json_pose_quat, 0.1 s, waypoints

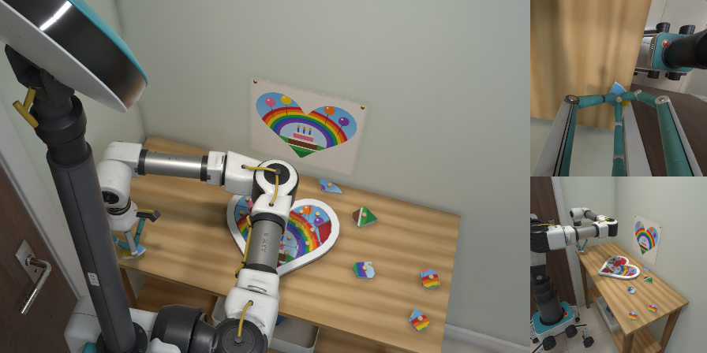R 369 148 61, 0 0 -100, -91 43 0, 8, tips 0 -10 198, 10 5 198, -9 5 198. Base. Camera -310 -299 1472, 56 9 -82, 19 -98 2
{"arm": {"position": [0.369, 0.148, 0.061], "rotation": [0.001, -0.536, 0.844, 0.002], "gripper": 0.008, "thumb": [0.000, -0.010, 0.198], "index": [0.010, 0.005, 0.198], "middle": [-0.009, 0.005, 0.198]}, "base": [0.000, 0.000, 0.000]}

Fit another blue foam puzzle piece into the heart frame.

{"arm": {"position": [0.415, 0.088, 0.073], "rotation": [-0.003, -0.714, 0.701, 0.001], "gripper": 0.000, "thumb": [0.000, -0.004, 0.196], "index": [0.000, 0.000, 0.194], "middle": [0.000, 0.000, 0.195]}}
